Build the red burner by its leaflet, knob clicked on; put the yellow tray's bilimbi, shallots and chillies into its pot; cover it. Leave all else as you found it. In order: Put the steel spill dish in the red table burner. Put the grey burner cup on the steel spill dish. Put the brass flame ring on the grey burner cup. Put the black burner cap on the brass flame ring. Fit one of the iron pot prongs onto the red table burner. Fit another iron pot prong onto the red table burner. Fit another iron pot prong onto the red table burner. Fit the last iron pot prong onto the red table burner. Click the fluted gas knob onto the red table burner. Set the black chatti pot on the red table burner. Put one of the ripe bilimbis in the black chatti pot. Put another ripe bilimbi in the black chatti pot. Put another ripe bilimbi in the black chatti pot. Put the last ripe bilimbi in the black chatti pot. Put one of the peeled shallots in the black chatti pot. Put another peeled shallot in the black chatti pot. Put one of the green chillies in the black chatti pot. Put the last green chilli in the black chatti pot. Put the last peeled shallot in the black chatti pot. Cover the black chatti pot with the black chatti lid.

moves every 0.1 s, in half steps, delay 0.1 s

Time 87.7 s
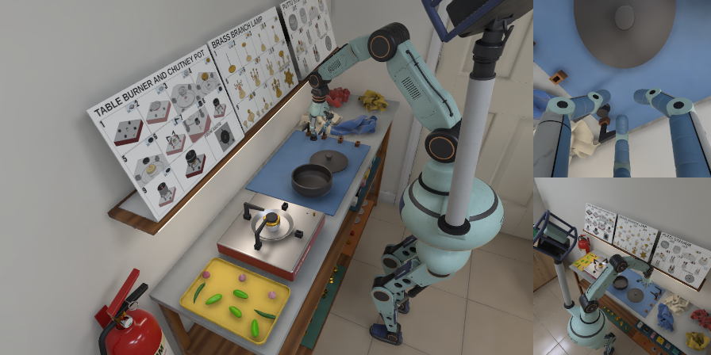C538 R543708597498600505400498507035t500475647i522513647m478513647e591597540

R542510596502548502500
R532516574504538503500
R522522551502528502500
R509514526502514500500
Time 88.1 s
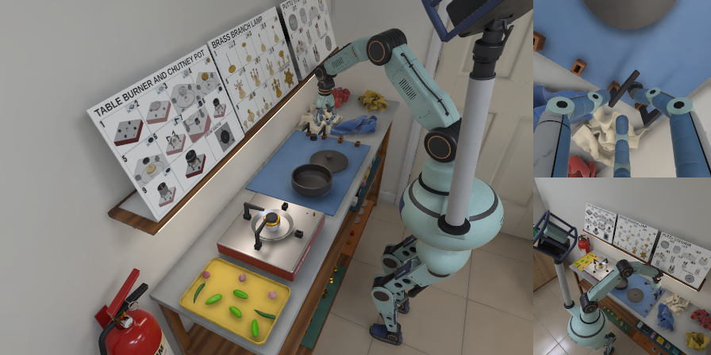C538 R551711617498600505409496541036t500474647i522513647m477513647e594605551

R502506509
hold
hold
R496516499502500500500
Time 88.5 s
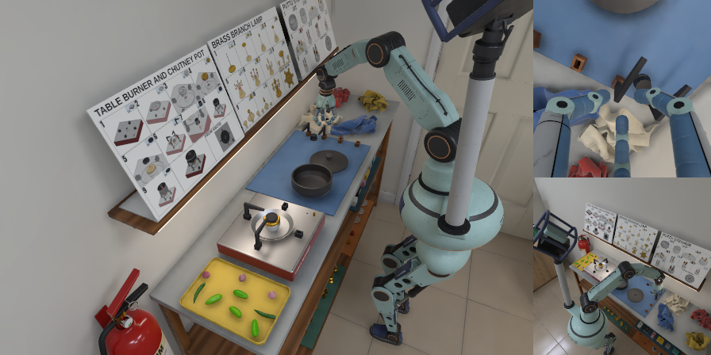C538 R552713621498600506411496546036t500474647i522513647m477513647e594607553

R494534501504500501500i499499500
R494538501t500506498i492496497m507496497
R498532500500500500500t500503500i498499500m503499500
R500518500t500507498i491495496m509495497
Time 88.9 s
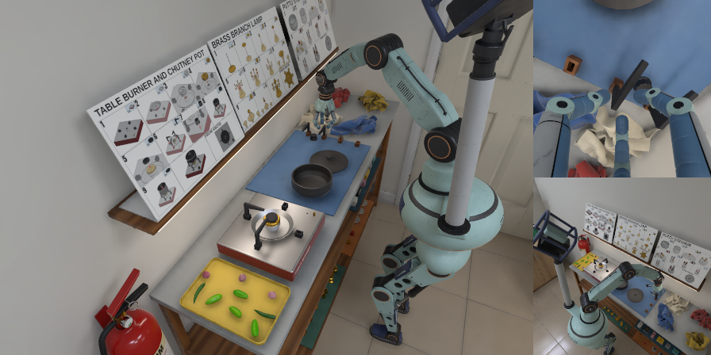C538 R551718621498600507411495546033t500475646i521512647m479512646e592609554

Rt500498501i501501501m498501501
Rt500498501i502501501m498501501
Rt500502501i499500502m501499502
Ri497498501m502499501
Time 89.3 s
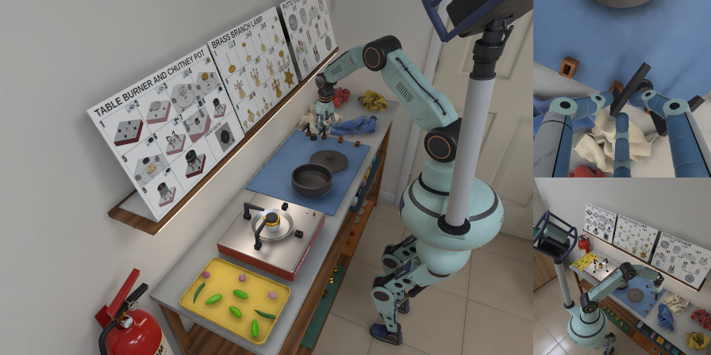C538 R552721621498600507412495546027t500478646i517510646m482511646e592611555

Rt500505500m504498500
Rt500505500i495497500m505497500
Rt500504500i495497500
Rt500505500i495497500m504497500
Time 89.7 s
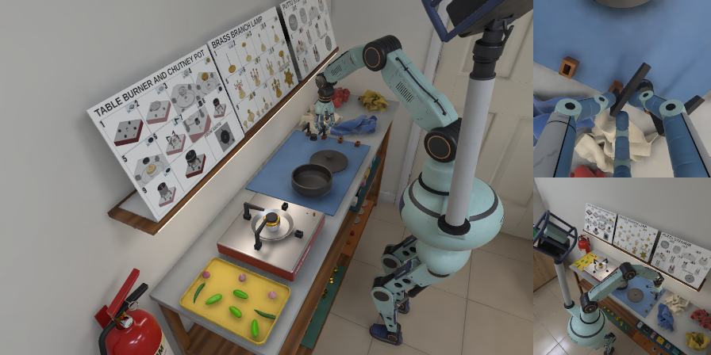C538 R551721621498600507412495546019t500483646i514508647m485509647e592611555

Rt500505500i495497500m505497500
Rt500499500i495496499m505497500
Ri494496499m500500499
R500502500t500499499i494495499m499500499
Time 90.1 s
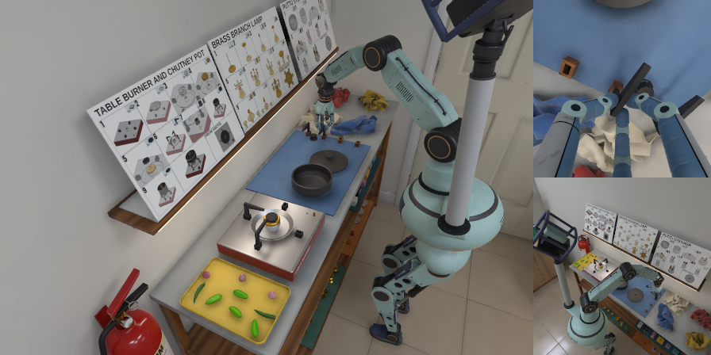C538 R551720621498600507412495546011t500485647i510507648m489507648e592611555

Rt500507497i494496496m507496496
Rt500516493i486491489m517490490
Rt500523488i479486481m525485482
Rt500523487i477484480m523485483
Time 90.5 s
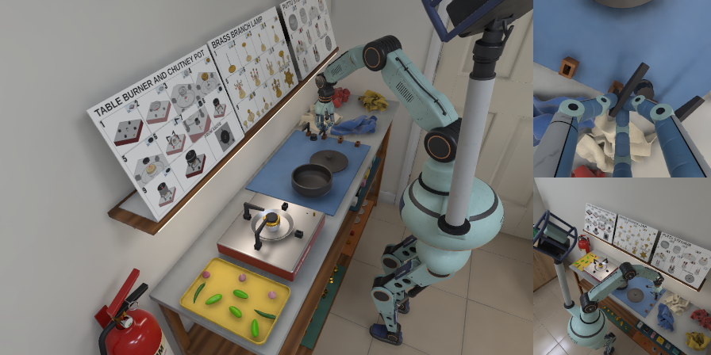C538 R552721621498600507412495546005t500485646i506505646m493505645e592611555

Ri478484481m521485484
hold
Rt500521488
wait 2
R500484500
R500466498
R500452498i479483481m520485483
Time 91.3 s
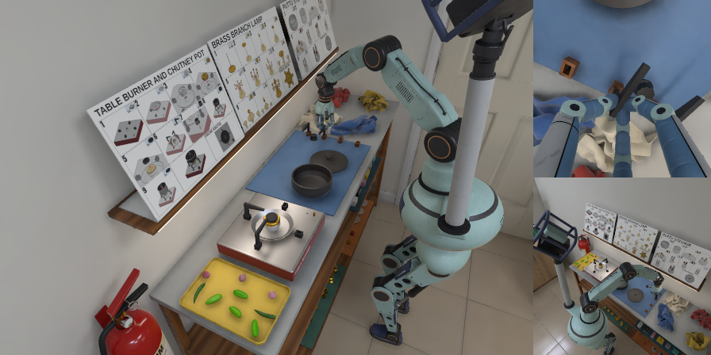C538 R552721621498600507412495546003t500486646i505505646m494505645e592610555

R500444500
R500436502i477485480m522486482
R498434498
R494434478500506500500
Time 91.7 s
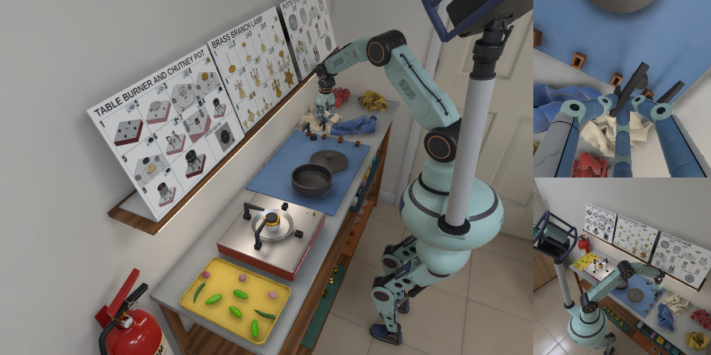C538 R552708621498600507412495546003t500486646i505504646m495505645e594605552

R487440454498512500500
R480462427496520501500
R477482405495526503500
R474492397493528503500
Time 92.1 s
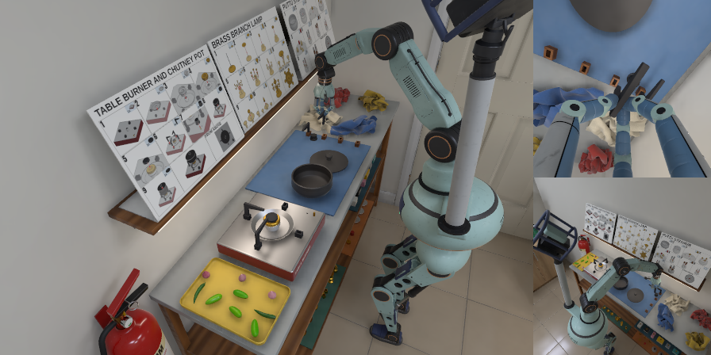C538 R550696614498600507415495552003t500486646i505504646m495505645e596596544

R475492395494528501500
R474494397494528501500
R474494399494528501500
R476494399494526501500
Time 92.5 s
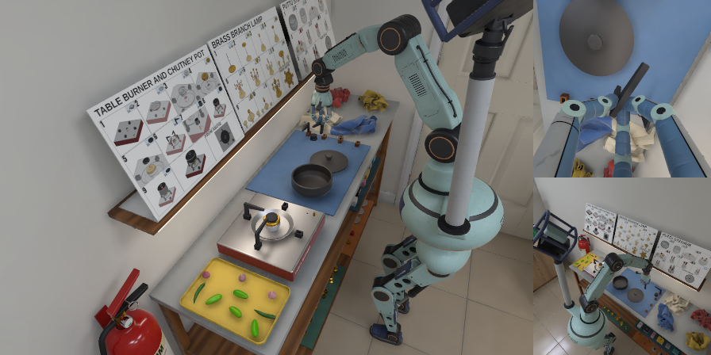C538 R544694588497600503430496571003t500486646i505504646m495505645e596588531

R475492395493528503500
R474492399495528503500
R474492399494528501500
R474494397494528501500
